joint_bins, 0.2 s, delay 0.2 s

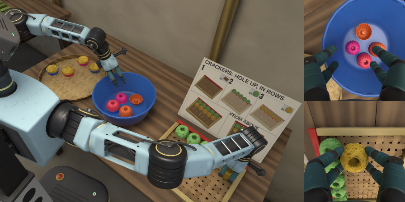R joints 38 108 -62 69 -68 75 -22, 263 -709 88, 0 0 -100, -96 28 0, 36, tips 18 -26 131, 19 26 131, -19 28 131, -19 -27 131. L joints 103 4 -97 86 -85 67 -52, 460 -132 158, 19 -28 -94, -71 -70 7, 67, tips 18 42 131, 19 -42 131, -19 -42 131, -19 41 131. Torso joints 596. Base. Camera -223 -549 908, 62 22 -75, 40 -91 6

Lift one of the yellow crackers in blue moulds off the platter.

128 128 128 128 128 128 128 50 128 128 128 128 128 128 128 128 128 128 128 128 130 148 125 137 133 136 130 154 128 128 128 128 128 128 128 128 128 128 128 128 128 128 128 128
